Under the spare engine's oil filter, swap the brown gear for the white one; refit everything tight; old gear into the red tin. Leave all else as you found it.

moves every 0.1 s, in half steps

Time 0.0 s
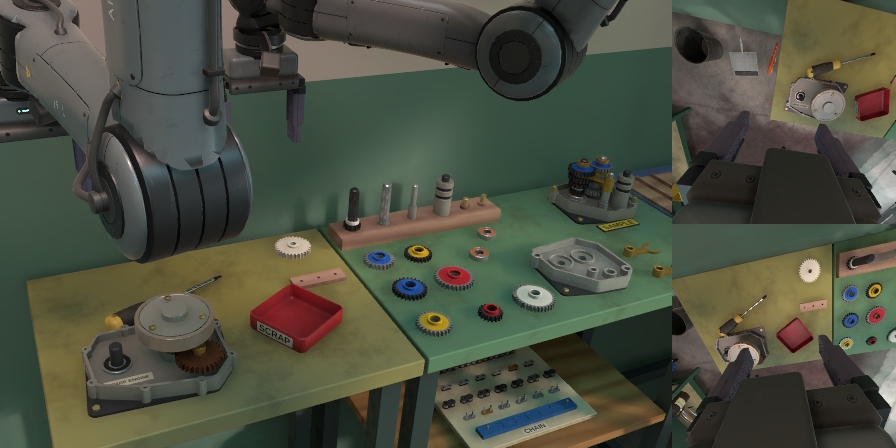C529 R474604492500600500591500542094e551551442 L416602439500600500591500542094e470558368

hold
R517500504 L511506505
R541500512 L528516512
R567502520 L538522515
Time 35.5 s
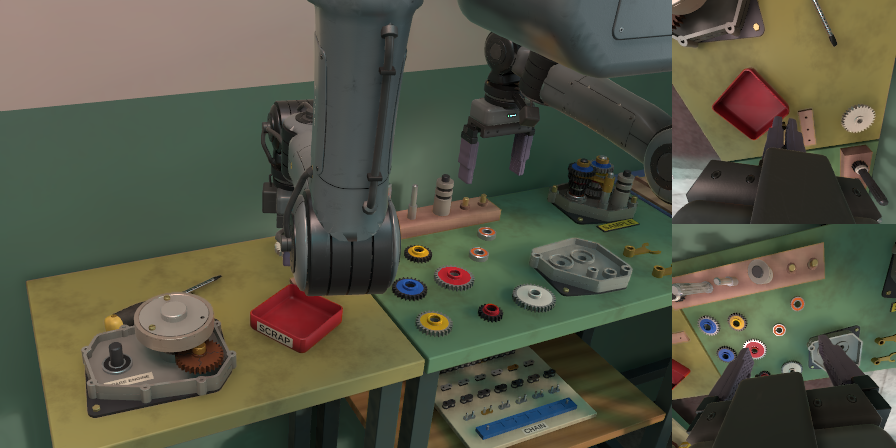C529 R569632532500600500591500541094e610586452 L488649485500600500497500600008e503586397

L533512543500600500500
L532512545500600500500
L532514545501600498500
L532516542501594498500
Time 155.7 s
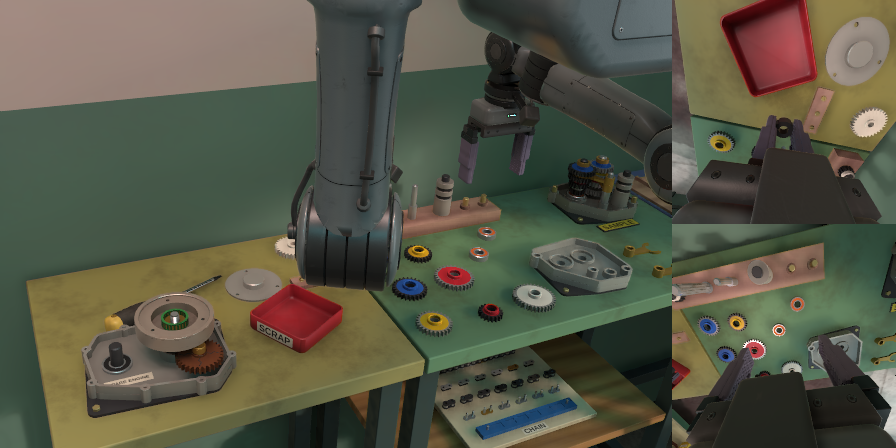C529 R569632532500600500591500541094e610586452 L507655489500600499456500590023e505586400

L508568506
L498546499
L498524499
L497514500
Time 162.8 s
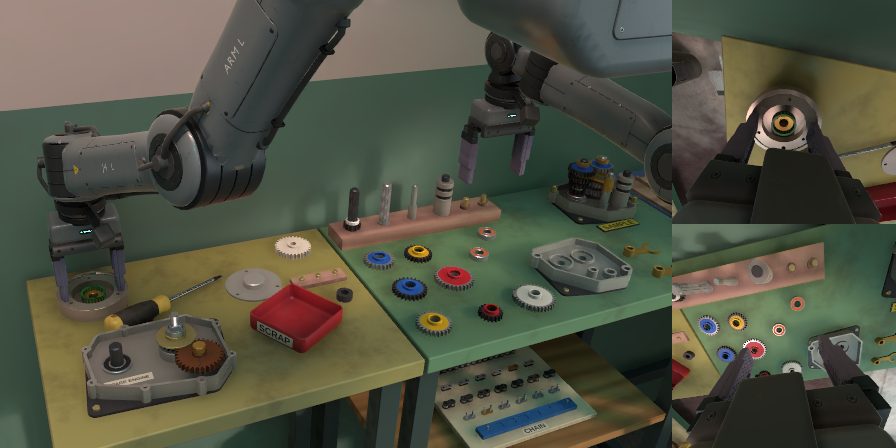C529 R569632532500600500591500541094e610586452 L413663479500600500591500541070e468575417

hold
L499500502500500500490
L499500502500500500490
L500500500500500500490
hold
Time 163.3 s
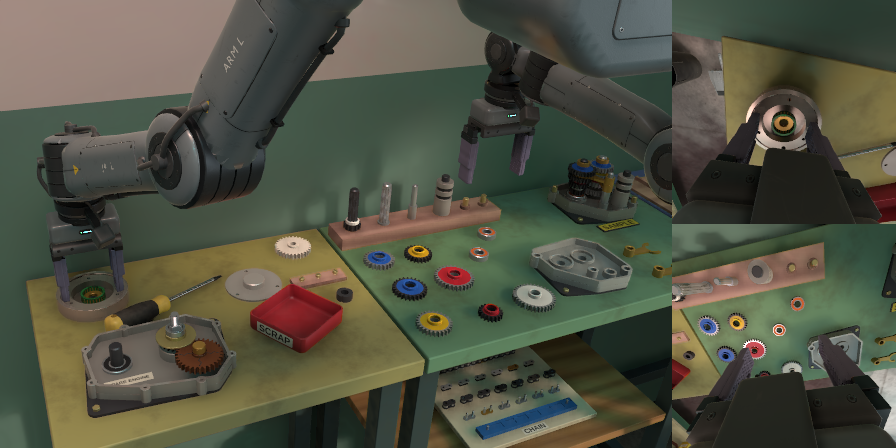C529 R569632532500600500591500541094e610586452 L413663480500600500591500541060e468575418

L500500500500500500490
hold
hold
hold
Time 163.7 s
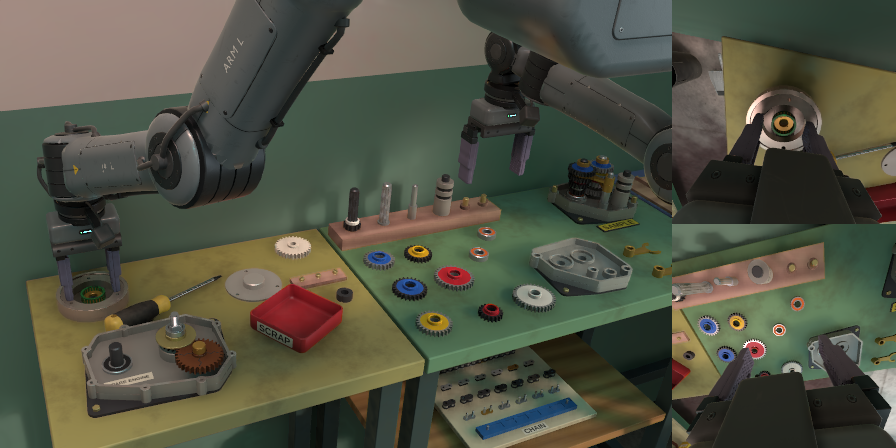C529 R569632532500600500591500541094e610586452 L413663480500600500591500541057e468575418

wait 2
L500494500
L503484500500500500483
L508462496500498500500
L516444487500494500500
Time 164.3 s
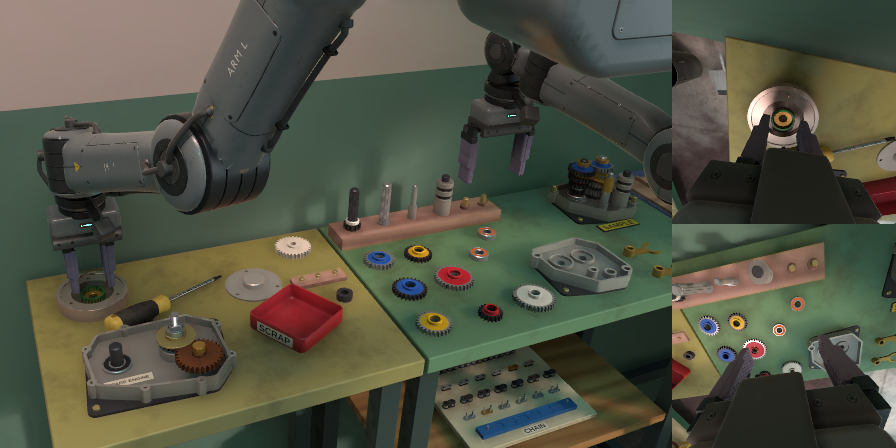C529 R569632532500600500591500541094e610586452 L413659479500600500591500542040e470577416

L537446468500486500500
L560456449500480500500
L572468438498476499500
L575476438498474499500
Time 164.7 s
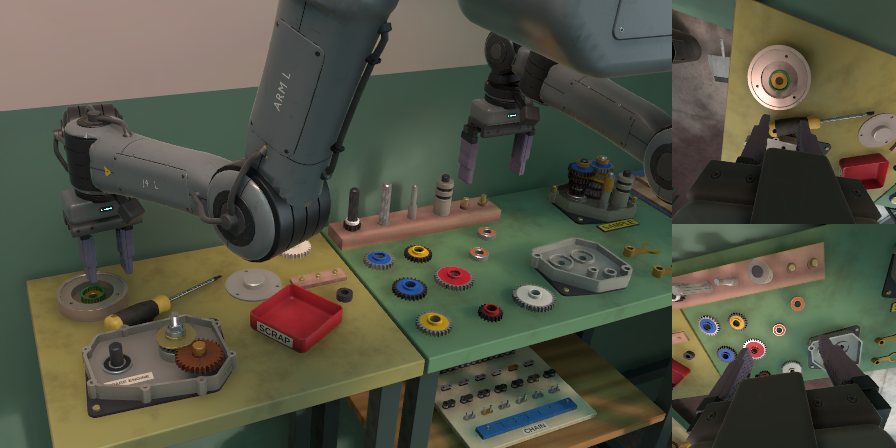C529 R569632532500600500591500541094e609586452 L425649470500600500584500554040e487584407

L574482440500472500500
L574486440500472500500
L572492438498474499500
L570494442498476499500
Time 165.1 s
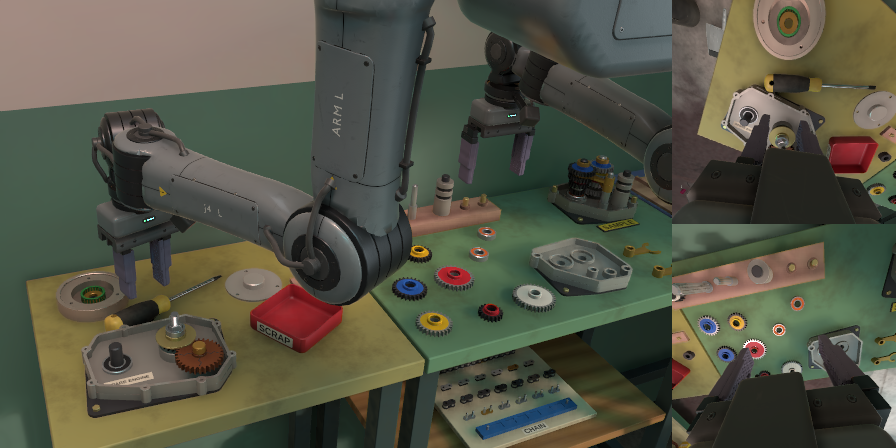C529 R569632532500600500591500541094e609586452 L441645457499600500572500570040e505586395

L559500451498478499500
L545504463500484500500
L523504482500492500500
L508504496
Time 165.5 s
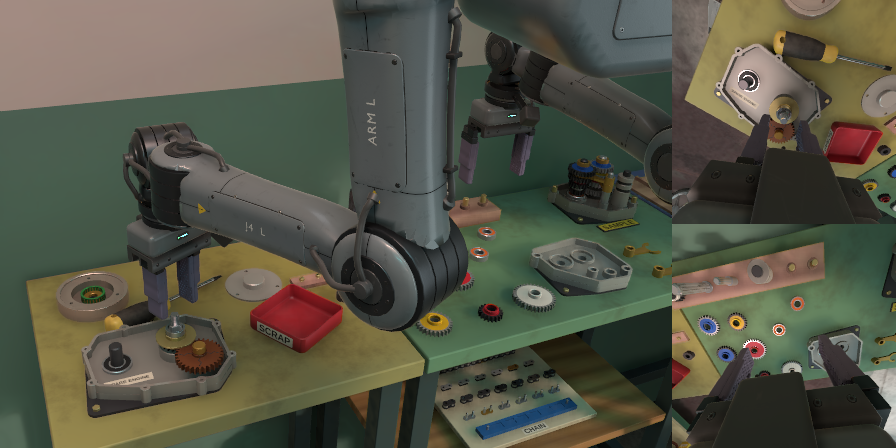C529 R569632532500600500591500541094e609586452 L450645448499600500563500578040e515585386

hold
hold
hold
hold
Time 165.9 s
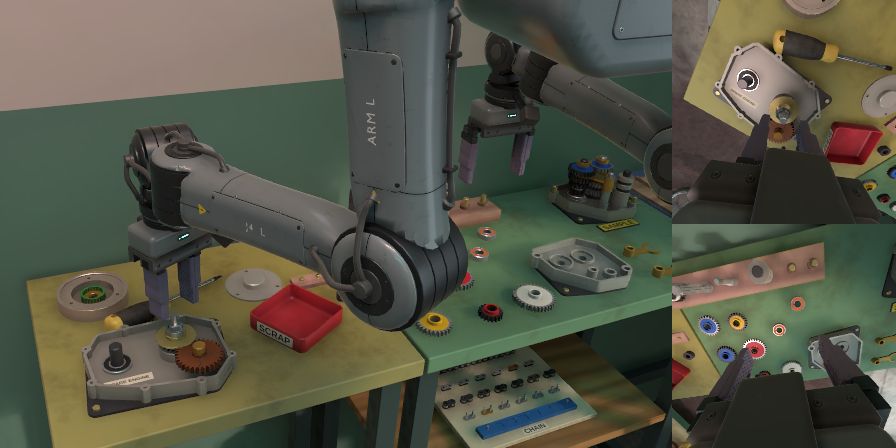C529 R569632532500600500591500541094e610586452 L450646449500600500563500578040e515585386

hold
L500514497
L500528497
L500532497
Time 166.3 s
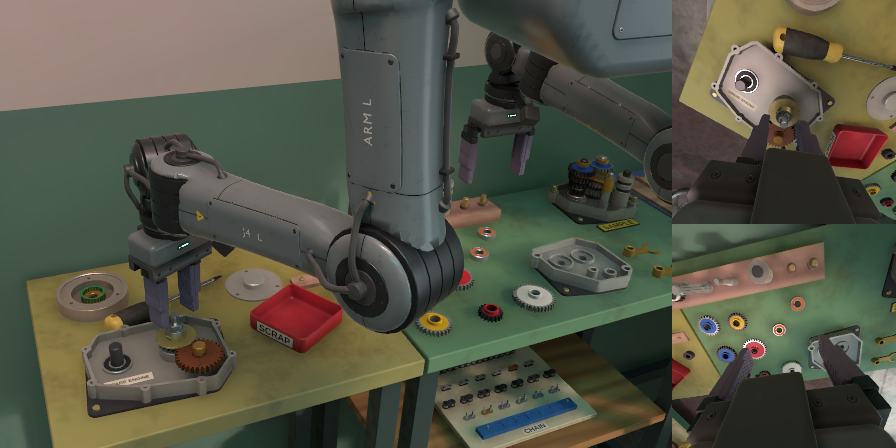C529 R569632532500600500591500541094e610586452 L450649448500600500563500578040e514585386

L500528500
L500526500
L500524500
L500522500
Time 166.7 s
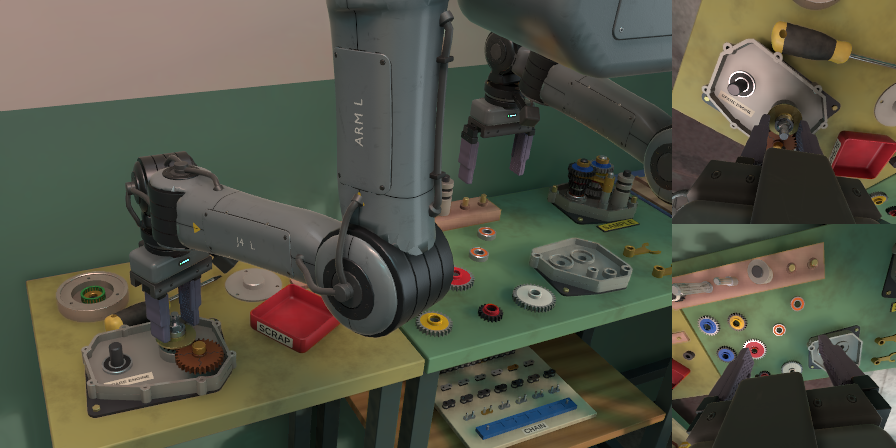C529 R569632532500600500591500541094e610586452 L450655448500600500563500578040e511585384

L500516500
L500508500
hold
hold
L500500500500500500460
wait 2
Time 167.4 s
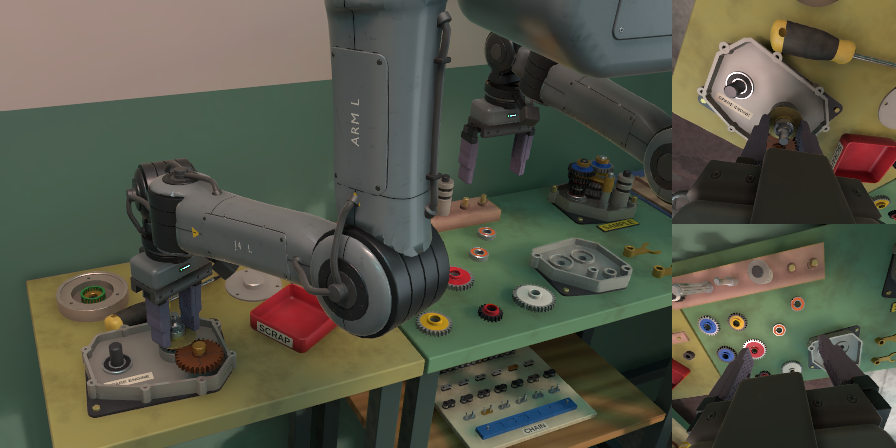C529 R569632532500600500591500541094e610586452 L450657448500600500563500578040e510585384

hold
hold
hold
hold
hold
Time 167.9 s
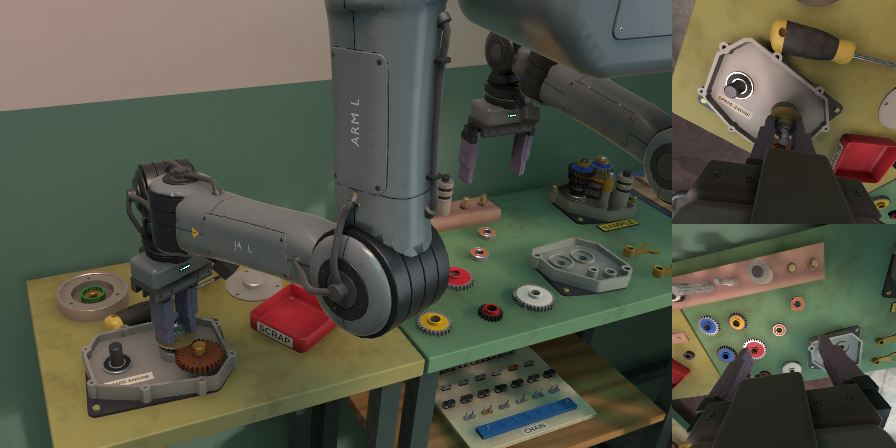C529 R569632532500600500591500541094e610586452 L450657448500600500563500578027e510585384

L500486500
L500472500
L500466500
L500466500
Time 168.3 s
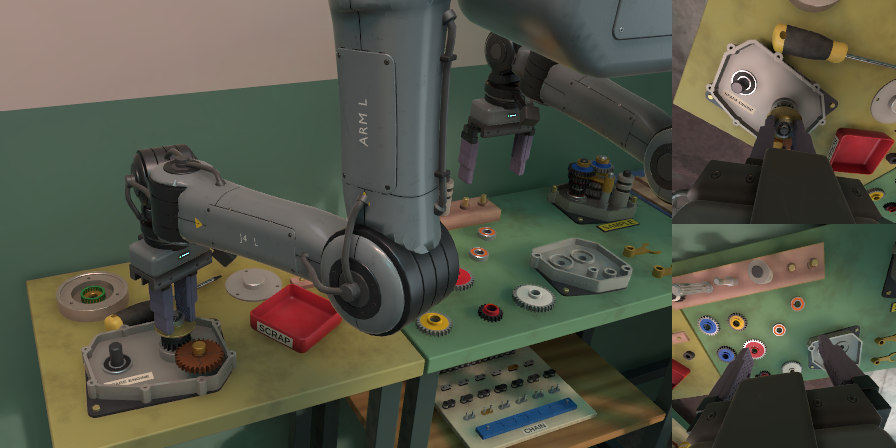C529 R569632532500600500591500541094e610586452 L450651448500600500563500578027e512585384

L500464500
L504466501
L527472497
L553480491
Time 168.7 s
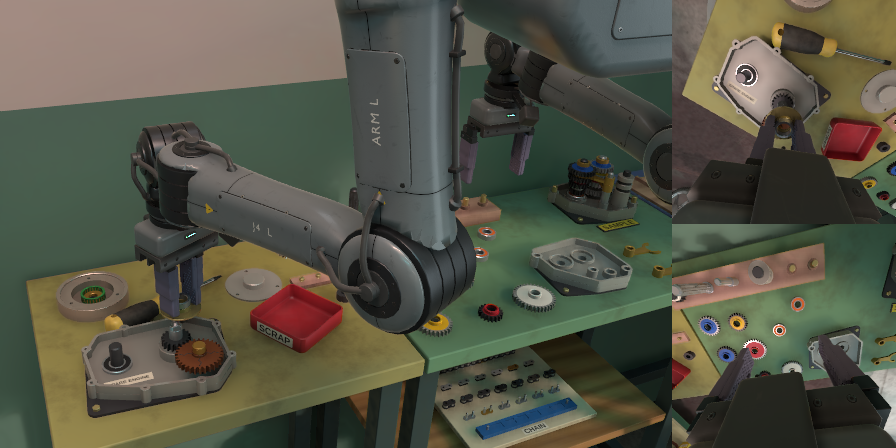C529 R569632532500600500591500541094e610586452 L454644448500600500563500578027e516584385

L577498488
L587514488
L587526488
L583536490
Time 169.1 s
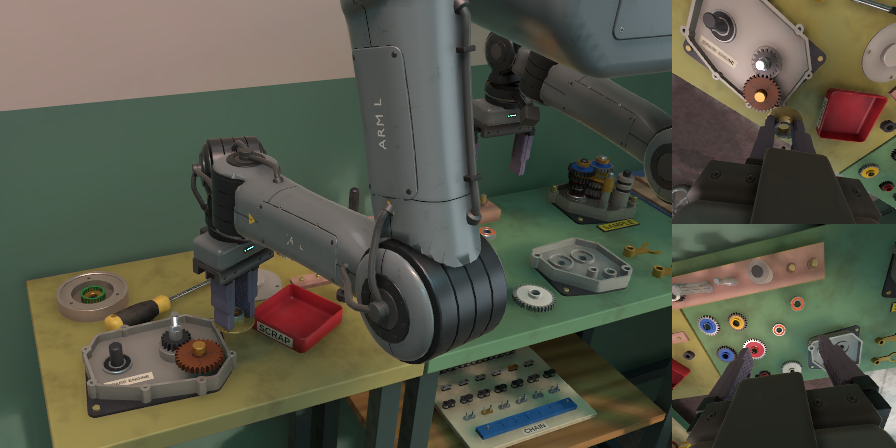C529 R569632532500600500591500541094e609586452 L473648445499600500563501578027e519581371

L575550491
L562562492501500498500
L535564495e460498484
L513558499
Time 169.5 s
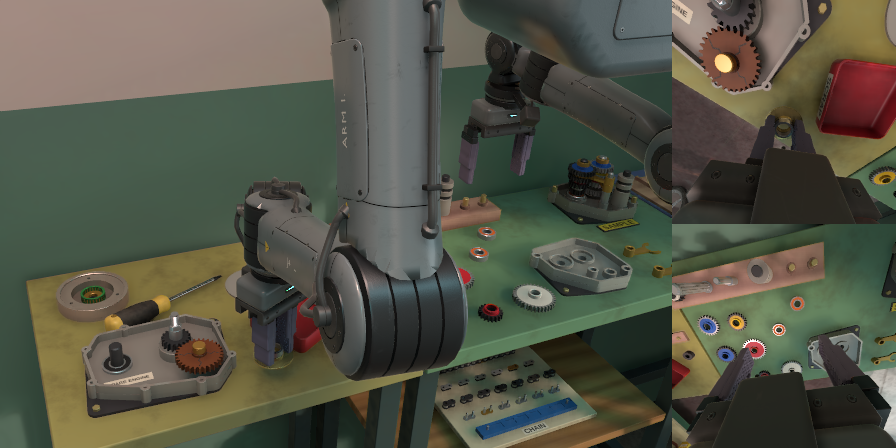C529 R569632532500600500591500541094e610586452 L484661443500600500563500578027e510579362

L499540502
L500524500
L500514500
L499510502500500500514
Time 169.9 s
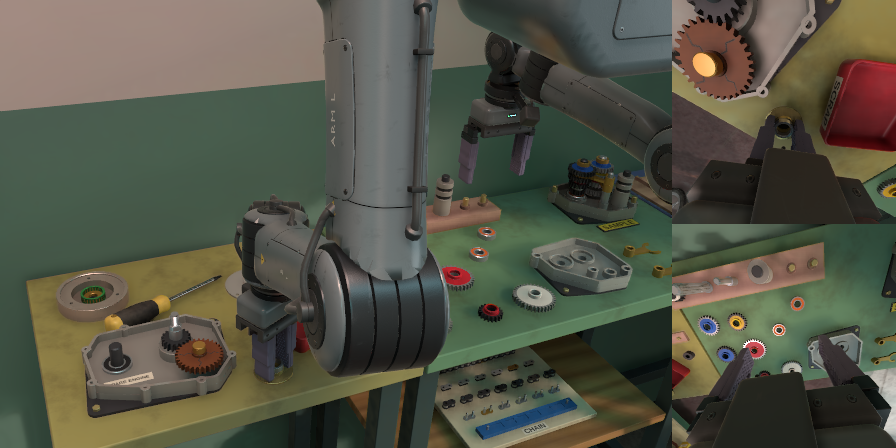C529 R569632532500600500591500541094e610586452 L484666444500600500563500578027e507579363

L499506502
hold
hold
hold
hold
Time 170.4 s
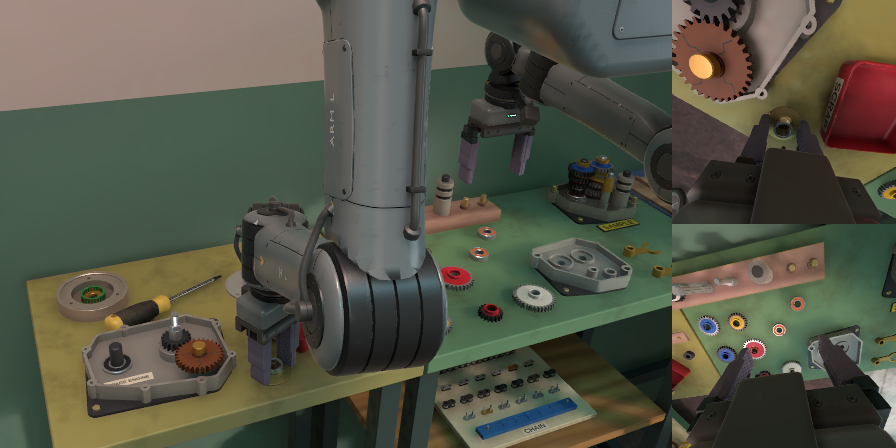C529 R569632532500600500591500541094e610586452 L484667444500600500563500578041e507579363

L500484500
L498466499500500500488
L497450498
L487440498
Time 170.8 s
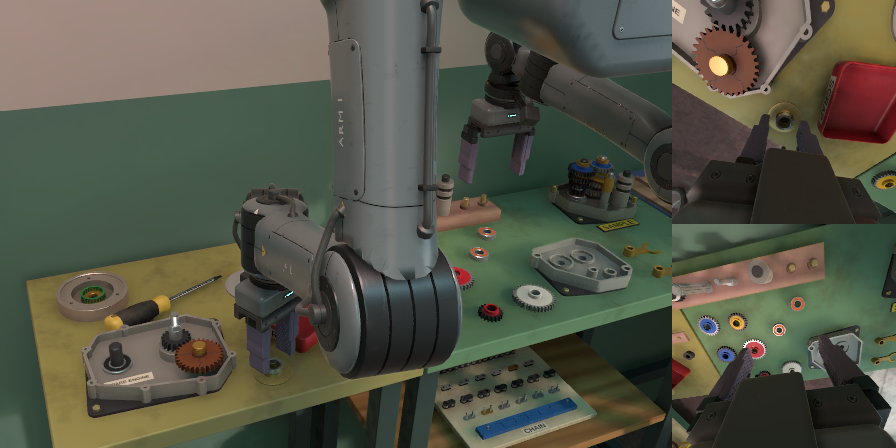C529 R569632532500600500591500541094e610586452 L483660444500600500563500578041e510579362

L461442497500502500500
L434452493500504500500
L420470488
L420486488500504500500
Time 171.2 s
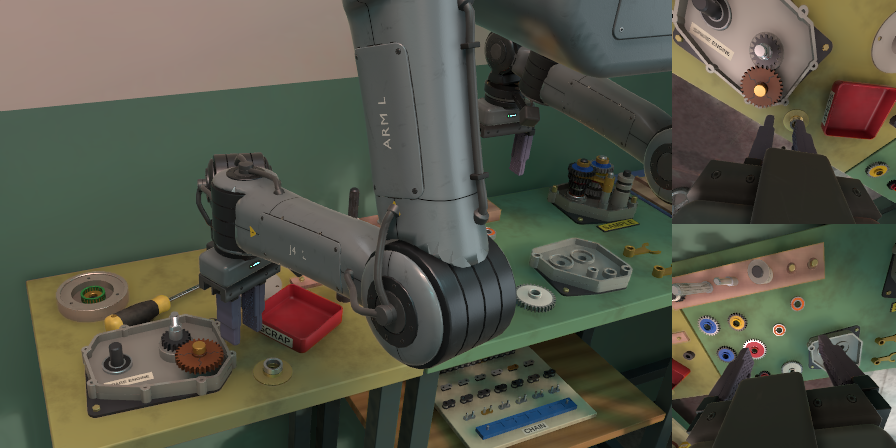C529 R569632532500600500591500541094e610586452 L471650442500600501564499577029e521580370

L431498491
L447506495499502502500
L471506497
hold
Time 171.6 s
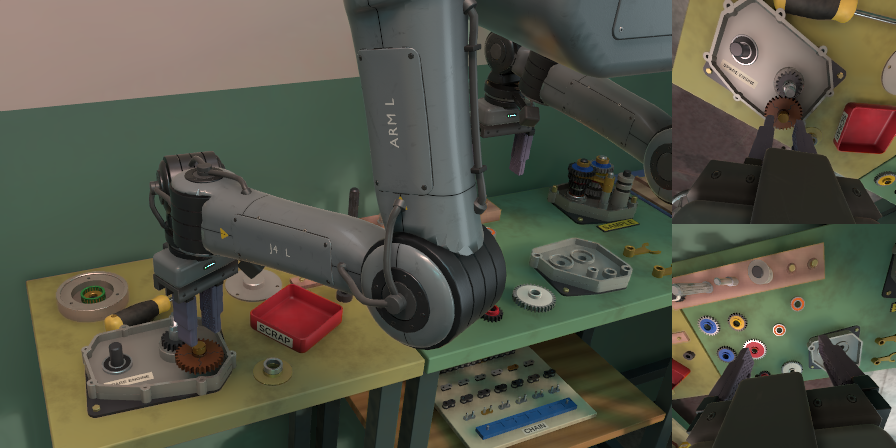C529 R569632532500600500591500541094e610586452 L460650441500600500565500576029e521582377

L500502500
hold
hold
hold
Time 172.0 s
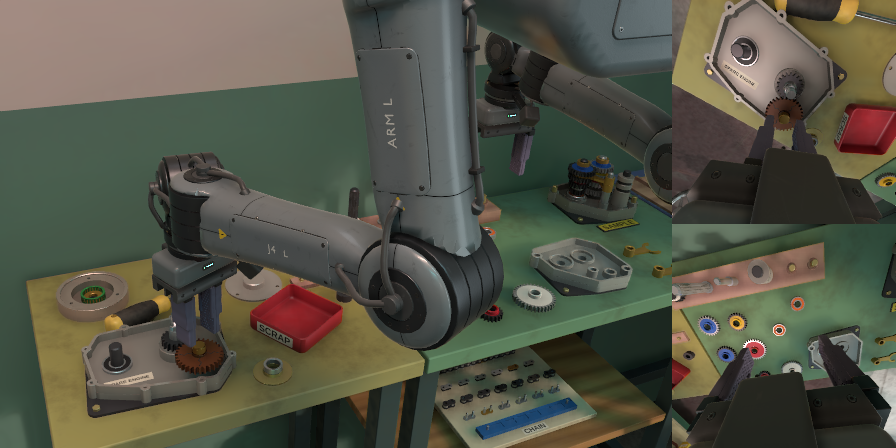C529 R569632532500600500591500541094e610586452 L459650441500600500565500576029e520582377

hold
L501516498
L500528500
L498528499
